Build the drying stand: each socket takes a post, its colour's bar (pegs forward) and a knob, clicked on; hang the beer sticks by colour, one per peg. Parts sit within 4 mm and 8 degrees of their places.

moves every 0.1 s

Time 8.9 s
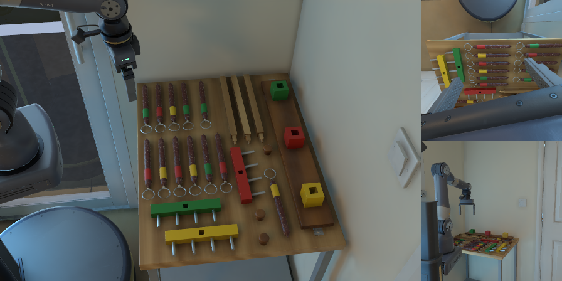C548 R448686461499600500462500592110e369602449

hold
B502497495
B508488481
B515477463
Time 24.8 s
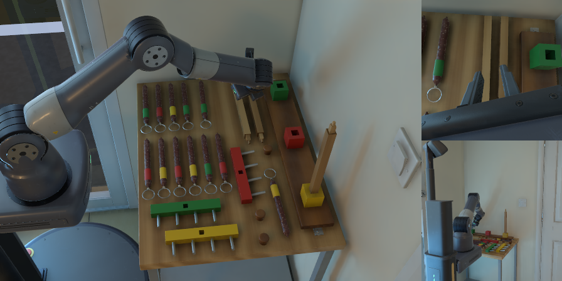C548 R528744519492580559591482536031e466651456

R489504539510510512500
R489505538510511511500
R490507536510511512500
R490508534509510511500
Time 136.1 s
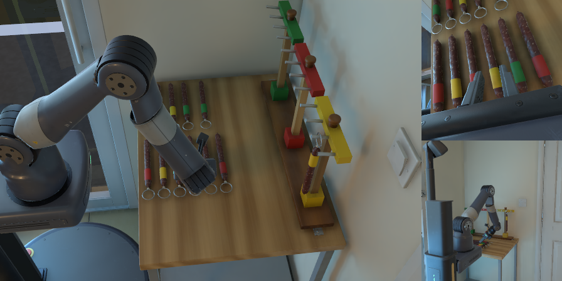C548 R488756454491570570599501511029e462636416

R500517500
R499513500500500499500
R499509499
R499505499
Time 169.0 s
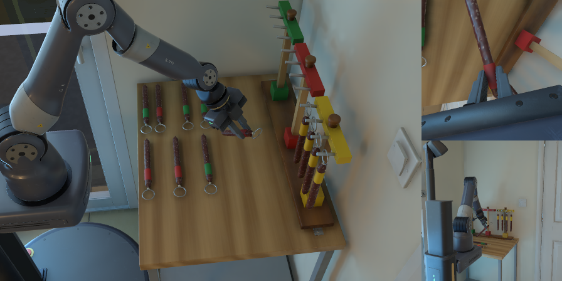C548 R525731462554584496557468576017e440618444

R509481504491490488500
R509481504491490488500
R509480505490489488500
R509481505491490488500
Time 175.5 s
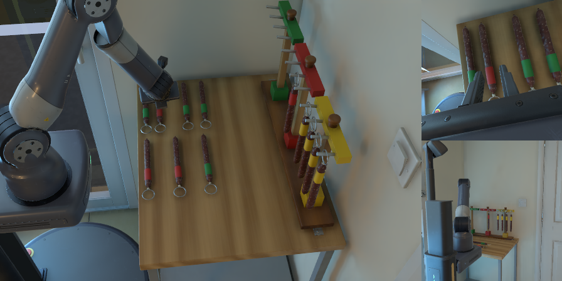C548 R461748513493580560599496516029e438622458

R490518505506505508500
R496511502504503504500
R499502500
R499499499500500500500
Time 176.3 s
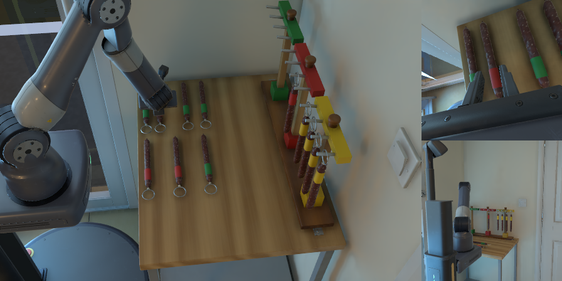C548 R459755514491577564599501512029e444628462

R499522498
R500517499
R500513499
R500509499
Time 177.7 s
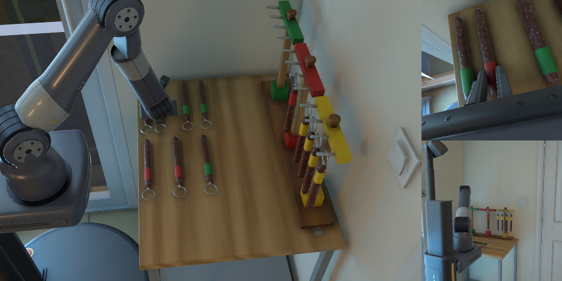C548 R459763514491577564599501512017e449636466

R505475497496495494500
R510473496494492492500
R516478494492490490500
R520481494491490488500
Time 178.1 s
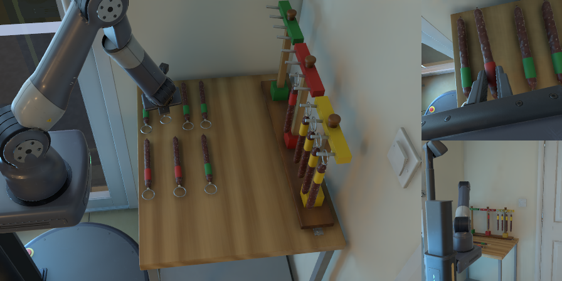C548 R464753512494583556597491524017e442626461

R522481493491489488500
R523482493491489488500
R524482492491490488500
R523483493491490488500
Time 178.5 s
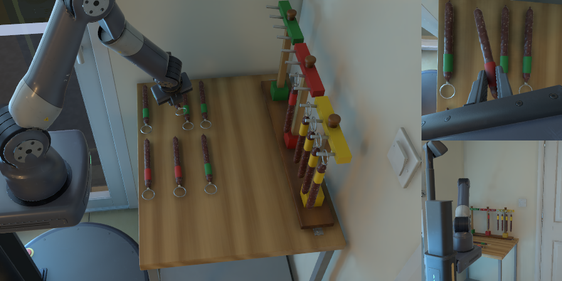C548 R474746509502590543589479541017e437621458

R524483493491490488500
R524483492491489488500
R524483492491489488500
R524484493491490488500
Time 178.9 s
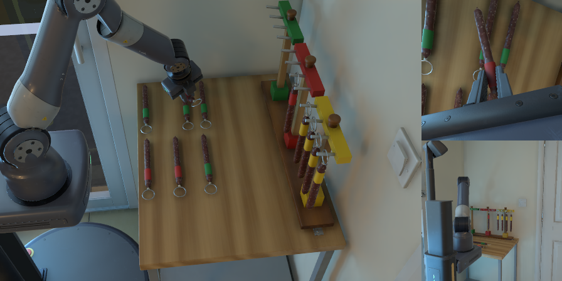C548 R485739506512594531576471558017e434618456

R524483493491490488500
R524482493491490488500
R525482492491489488500
R524483493491489488500
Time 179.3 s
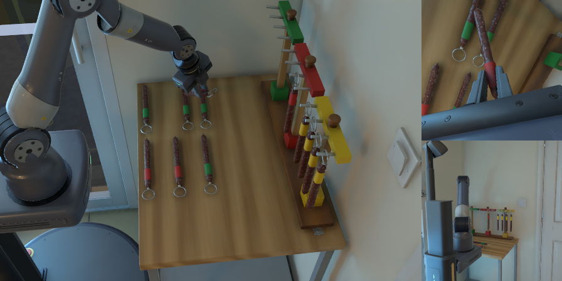C548 R496731503525594521560468573017e432617455

R524483493491490488500
R524482493491490488500
R525481493491490488500
R525481493491490488500
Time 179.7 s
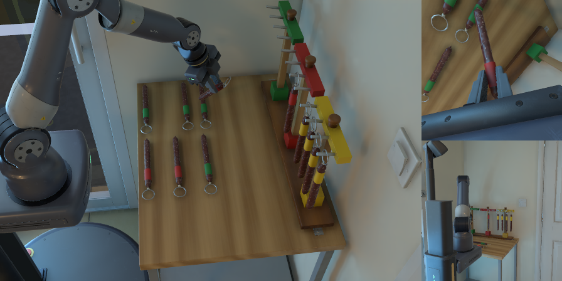C548 R507724501539591513542470586017e431616454

R525482494491490488500
R524482494491490488500
R525481494491489488500
R525481494491489488500
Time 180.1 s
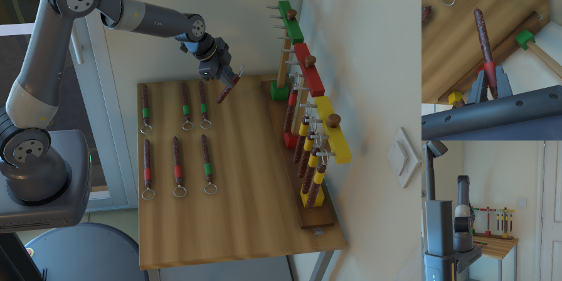C548 R518716498553584508522477595017e431616454

R525482495491490488500
R525482495491490488500
R525482495491490488500
R526483496491490488500
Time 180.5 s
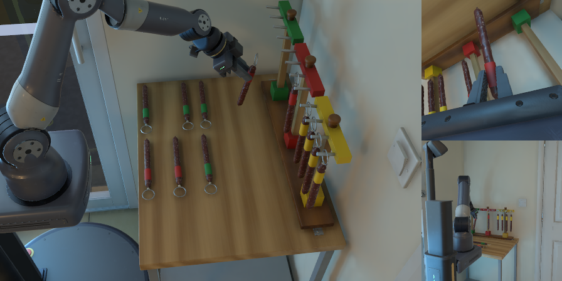C548 R529709496566575507503488599017e433617453

R526486497491490489500
R525490499493492491500
R521494500495494493500
R513496500
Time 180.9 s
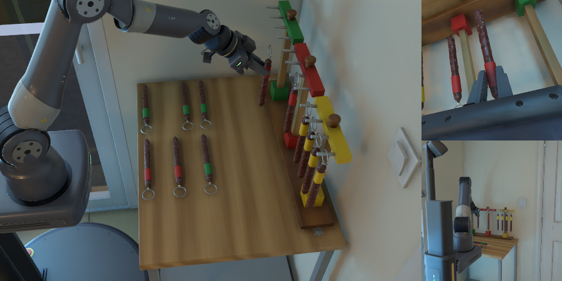C548 R540704496575566508490500600017e436619454

hold
hold
R499499499500500499500
R499499499
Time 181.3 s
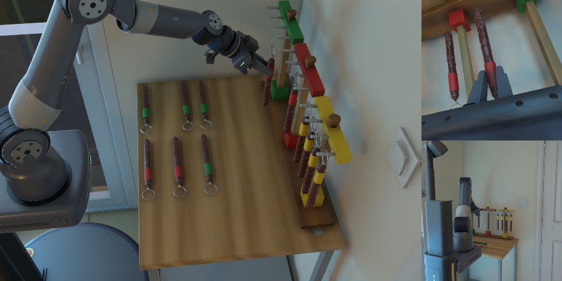C548 R542704496576565508490501599017e437620454

hold
R501499499
R510499500501500500500
R519500501
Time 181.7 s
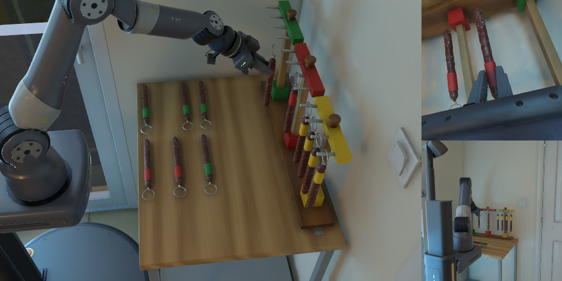C548 R544704496576565508490500599017e438621454

R523504501
R521506501
R514507500
R506506500500500500512
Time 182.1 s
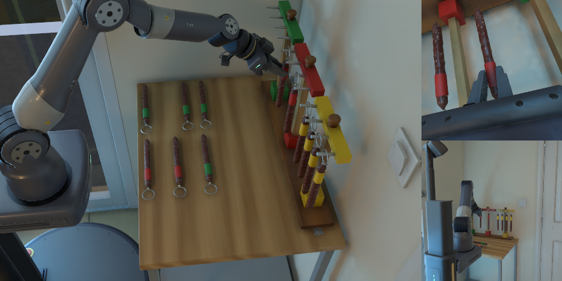C548 R552707497575565508490500599017e445626456

R501503500
hold
hold
hold
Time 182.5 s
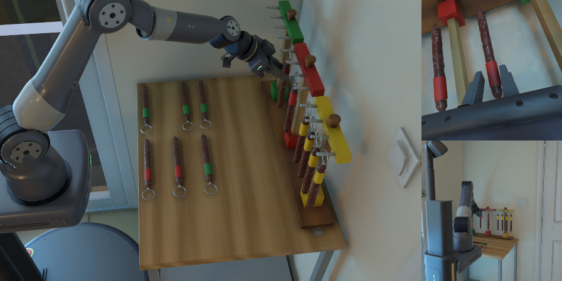C548 R553708497575565508489500599029e445627456

hold
hold
hold
hold
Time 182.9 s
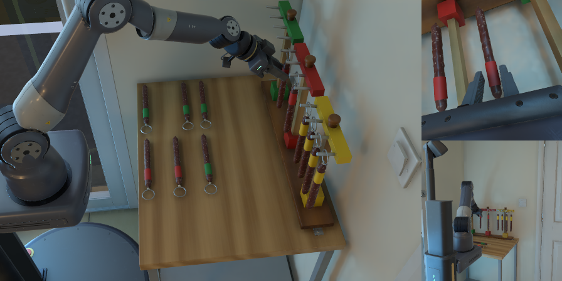C548 R553708497575565508489500599029e445627456

R487491497502502502500
R475484494503505504500
R469485490505509506500
R469494488507512509500
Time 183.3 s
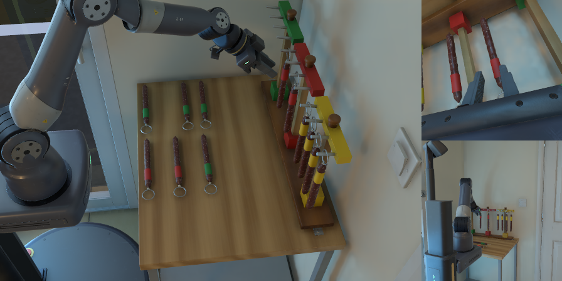C548 R543704495571570505500494600029e439621454

R470501486508513510500
R470506484508513510500
R470509483508513510500
R470511483508512510500
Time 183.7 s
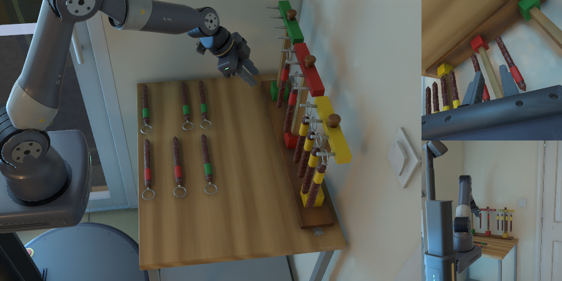C548 R530707488561579501521483596029e433616451

R471512482508512510500
R472512482508513510500
R472512483508513510500
R472513483508513511500
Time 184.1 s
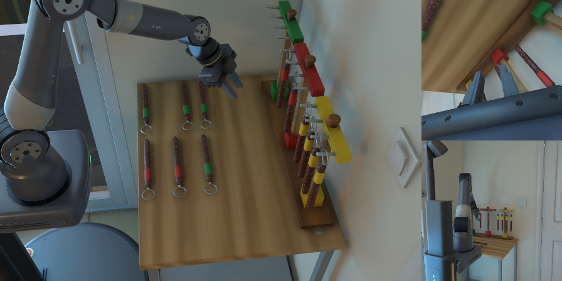C548 R517712481548588501542476588029e429613447

R473514483507513511500
R473514483507513510500
R473515483508512510500
R473516483508512510500
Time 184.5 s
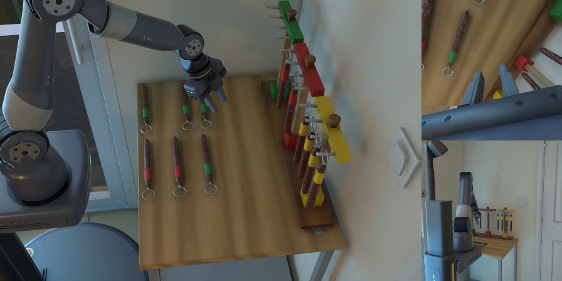C548 R505719474535594504561475575029e426611443

R475515484508513510500
R475516484508513510500
R476517483508513510500
R476518483508512510500
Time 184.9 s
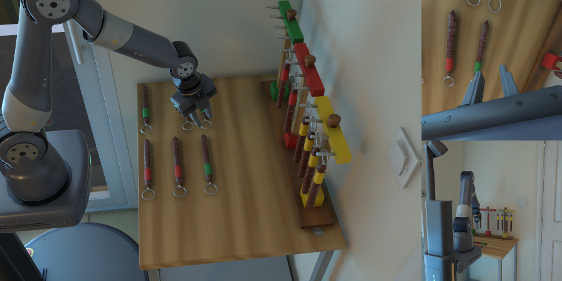C548 R495726467522597510578477558029e426610440

R477518483507512510500
R478519483507513510500
R480520484508513510500
R481522484508513511500
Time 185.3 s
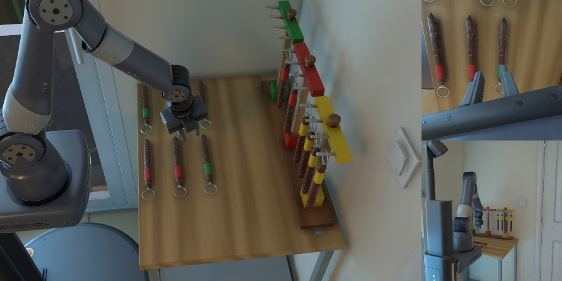C548 R485735461509598518591484539029e429611436

R483522484508512510500
R484523485508512510500
R485524486508513510500
R487525487507512510500
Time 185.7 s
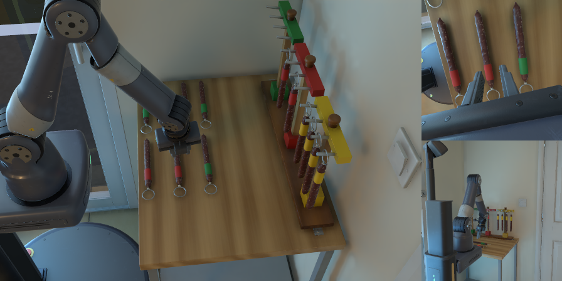C548 R479746455499596529598495519029e437615432

R491524491506510508500
R495520496504507505500
R497513498
hold
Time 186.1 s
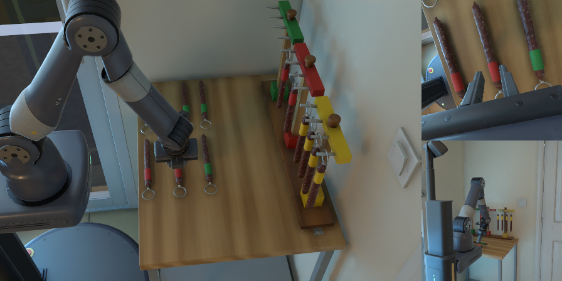C548 R477753453496594534599501511029e446620430

hold
hold
R500510500
R500520500
R500521500
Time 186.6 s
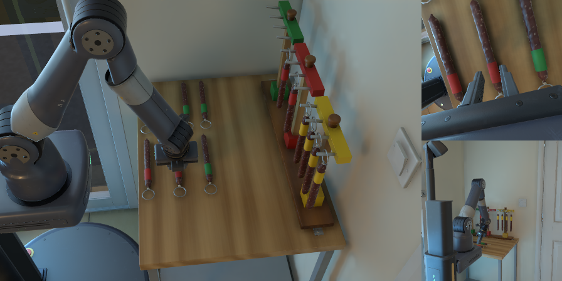C548 R477757453496594534599501511029e450623430

R499518500
R499514500
R500509499
R499504499
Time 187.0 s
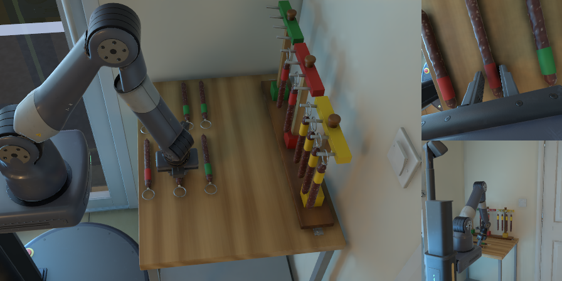C548 R477764453496594534599501511029e455628431

hold
hold
R500499500500499500486
hold
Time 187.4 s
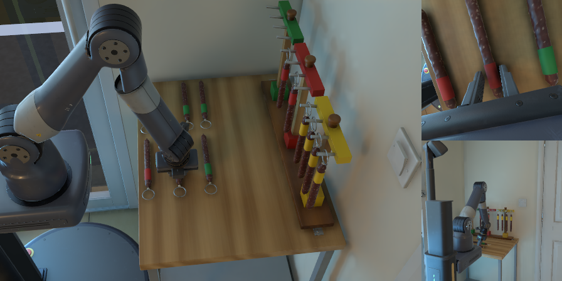C548 R477764453496594534599501511029e455628431

R499500500500500500500
hold
R499500499
hold
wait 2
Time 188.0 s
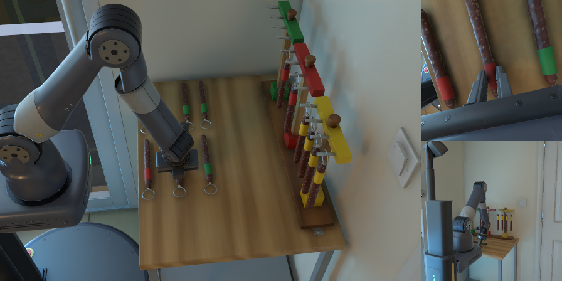C548 R477764453495594534599501511017e455628431

R502488499498498497500
R504476499495495494500
R509474499493492491500
R514478499492490489500
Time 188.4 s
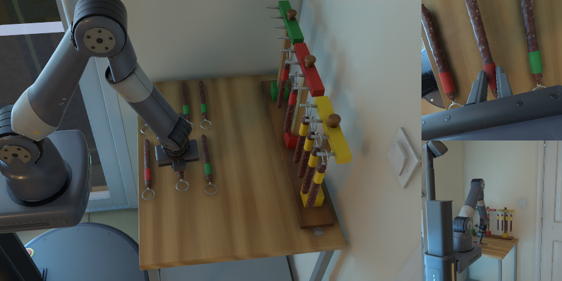C548 R479757453501596528598494519017e447622432

R517481500491490489500
R518482500491490489500
R519482500491490488500
R520482500491489488500
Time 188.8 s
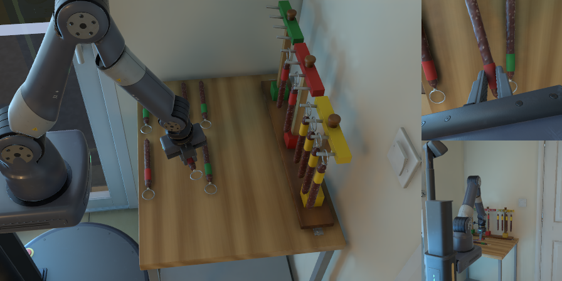C548 R487749453514598515592481535017e440617435

R520483501491489488500
R520483500491490488500
R520483500491490488500
R520482500491490488500
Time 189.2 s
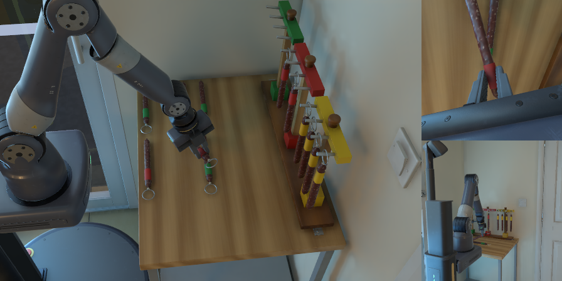C548 R496741453530595505580472553017e435614437

R520482501491489488500
R521482501491489488500
R521482501491490489500
R521482501491490488500
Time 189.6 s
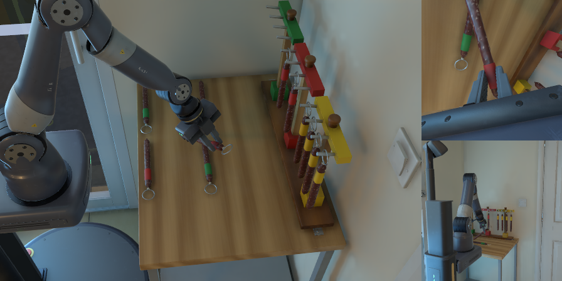C548 R506734453546589498565467569017e432613439

R520482501491489488500
R520482501491489488500
R521481502490490488500
R521481502491490488500
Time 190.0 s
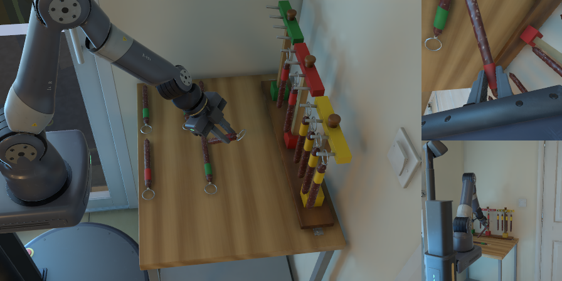C548 R515726454562579495547468582017e431612440

R520481502491489488500
R520481501491489488500
R520481502491490488500
R521481502490490488500
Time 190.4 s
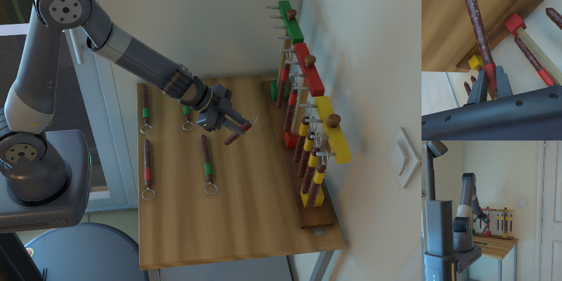C548 R524718455575566496528474592017e431612440

R521481503490489488500
R520481503491489488500
R520481503491489488500
R520482503491489488500
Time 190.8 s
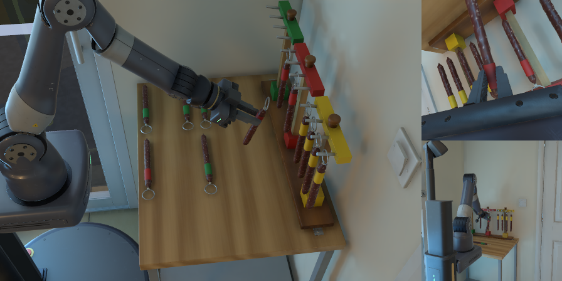C548 R534710457586551501508484598017e434614439

R521484504491489488500
R522486504491490488500
R522490504492491490500
R519494503495494493500
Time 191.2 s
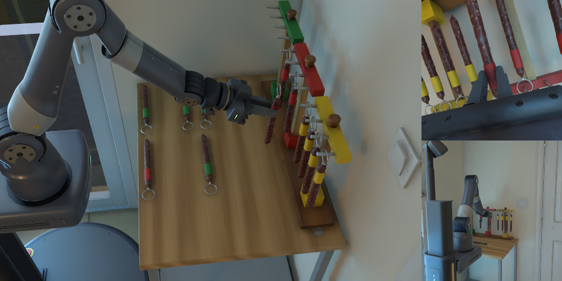C548 R543705459593537509492497600017e439616439

R511497501498497496500
R503498500
hold
hold
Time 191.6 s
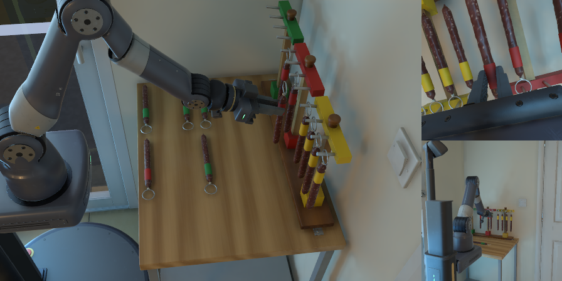C548 R547704459593534511489500599017e441618439

R509500501499500500500
R520502502
R524504502
R522506502
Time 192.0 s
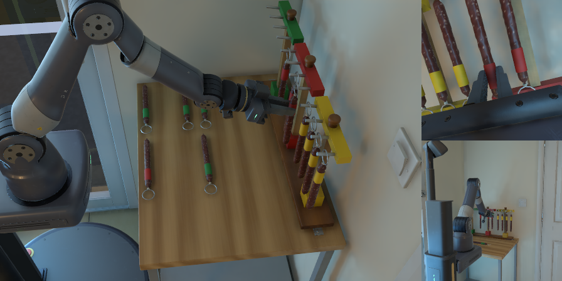C548 R555706460593534510489500599017e445621440

R513507501
R506507500500500500512
R501504500
hold
